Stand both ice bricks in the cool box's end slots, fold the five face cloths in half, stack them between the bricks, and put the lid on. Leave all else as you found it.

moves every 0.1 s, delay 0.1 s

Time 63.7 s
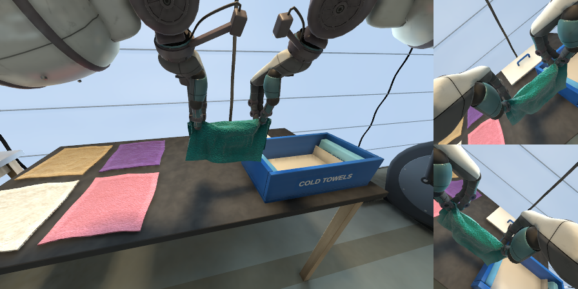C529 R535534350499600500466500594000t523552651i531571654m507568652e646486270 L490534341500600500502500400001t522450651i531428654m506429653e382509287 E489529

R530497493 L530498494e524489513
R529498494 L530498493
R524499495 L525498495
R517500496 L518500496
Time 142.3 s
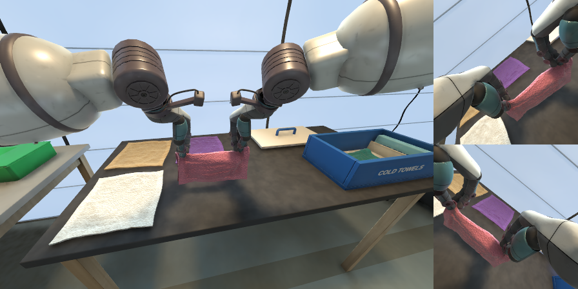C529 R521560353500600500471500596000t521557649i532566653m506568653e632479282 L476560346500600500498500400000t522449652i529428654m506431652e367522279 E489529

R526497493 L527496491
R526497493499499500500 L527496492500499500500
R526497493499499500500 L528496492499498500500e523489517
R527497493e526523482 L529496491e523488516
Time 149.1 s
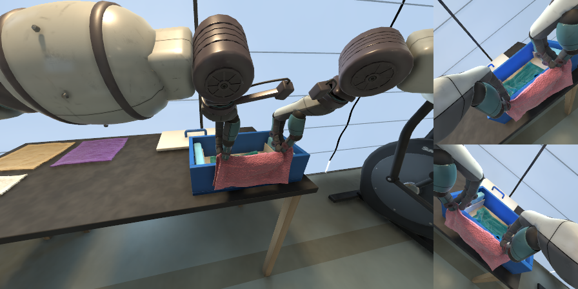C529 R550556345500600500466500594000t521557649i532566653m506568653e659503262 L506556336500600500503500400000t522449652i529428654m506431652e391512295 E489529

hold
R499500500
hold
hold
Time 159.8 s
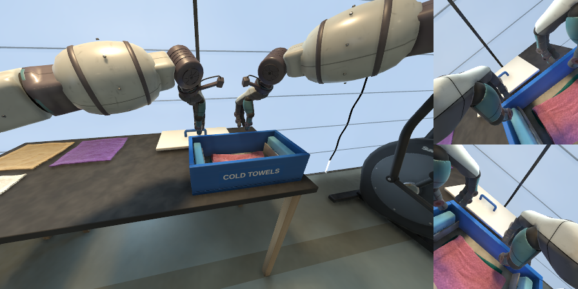C529 R526558401501600499464501593029t521533653i530583655m505583655e617481299 L479558391500600500504500400029t521467653i530417655m506417654e388520295 E489529

R474498515e482509520 L474498514e490503494
R482501511e488510515 L481502510e493503496
R491500506e495506508 L490500506
R497500502e499504503
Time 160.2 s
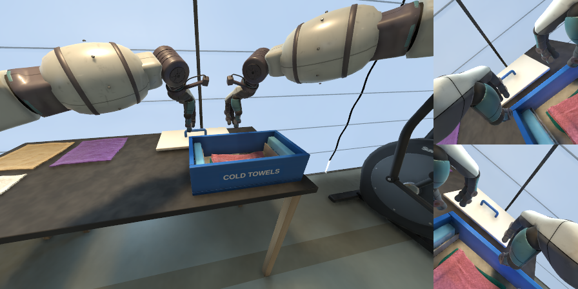C529 R518558406501600499465501593029t521533653i530583655m505583655e612485305 L471558396500600500504500400029t521467653i530417655m506417654e385521293 E489529

hold
L501500499
hold
B500501500
B501503500
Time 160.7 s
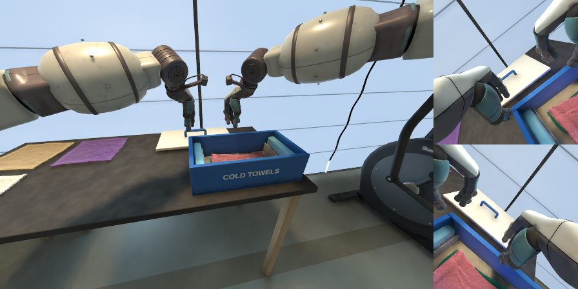C529 R517557406500600500464501593029t521533653i530583655m505583655e612485305 L471557396500600500504500400029t521467653i530417655m506417654e385521294 E489529

B502506500
B503509500
B504511500
B504513500
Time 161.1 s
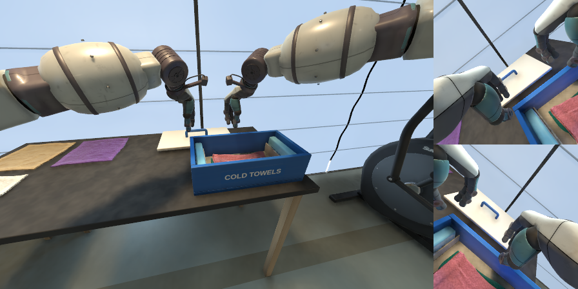C529 R517557406500600500464500593029t521533653i530583655m505583655e611485306 L471557396500600500504500400029t521467653i530417655m506417654e384521294 E489529

B505515500
B505518500
B506520500
B507522500
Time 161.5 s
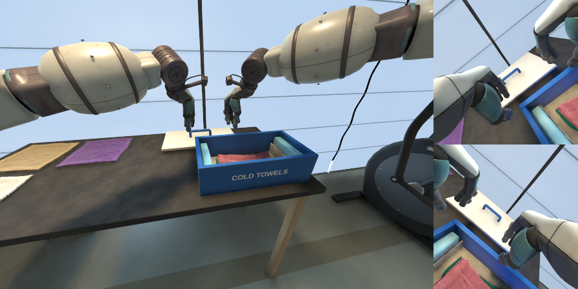C529 R517557406500600500464500593029t521533653i530583655m505583655e610485306 L471557396500600500504500400029t521467653i530417655m506417654e384521294 E489529

B508524500
B509527500
B509529500
B510530499
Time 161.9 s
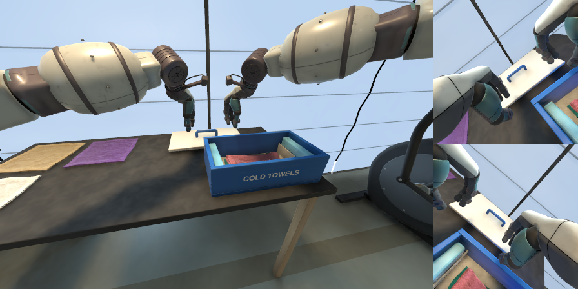C529 R517557406500600500464500593029t521533653i530583655m505583655e612485305 L471557396500600500504500400029t521467653i530417655m506417654e385521294 E489529

B510531499
B511533500
B511535500
B512537500
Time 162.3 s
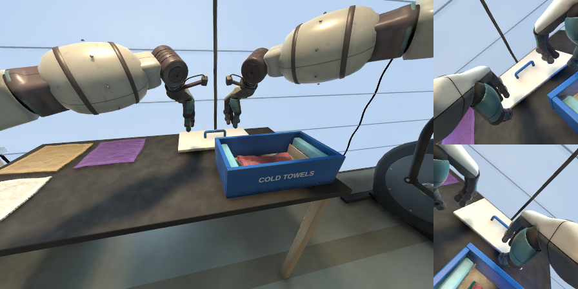C529 R517557406500600500464500593029t521533653i530583655m505583655e612485305 L471557396500600500504500400029t521467653i530417655m506417654e385521294 E489529

B512538500
B512539500
B512539500
B513540500
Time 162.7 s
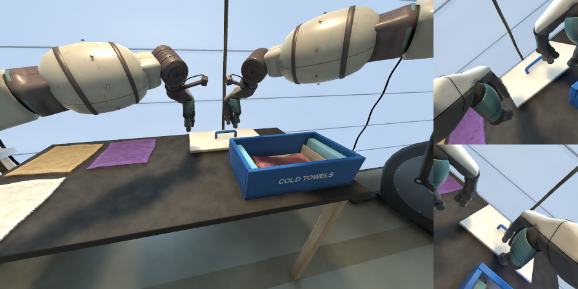C529 R517557406500600500464501593029t521533653i530583655m505583655e610485306 L471557396500600500504500400029t521467653i530417655m506417654e383521294 E489529

B514541500
B514542499
B514543499
B513543500
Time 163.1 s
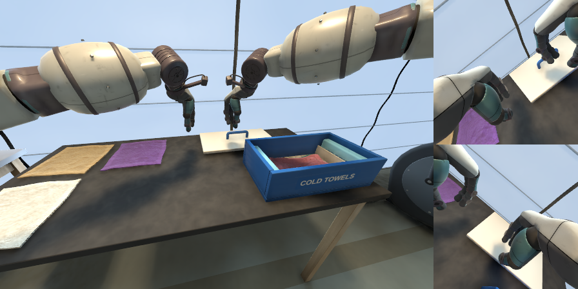C529 R517557406500600500464501593029t521533653i530583655m505583655e610485306 L471557396500600500504500400029t521467653i530417655m506417654e383521294 E489529

B513543500
B514543500
B514543500
B514543500
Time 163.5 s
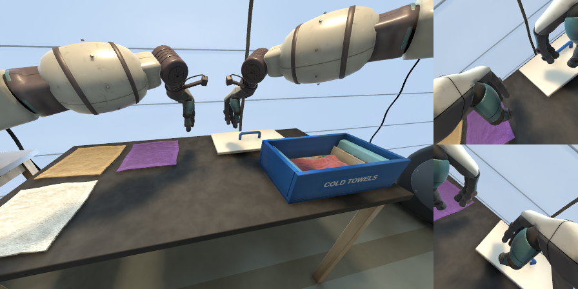C528 R517557406500600500464500593029t521533653i530583655m505583655e612485306 L471557396500600500504500400029t521467653i530417655m506417654e385521294 E489529

B514543500
B514542499
B513541500
B512540500
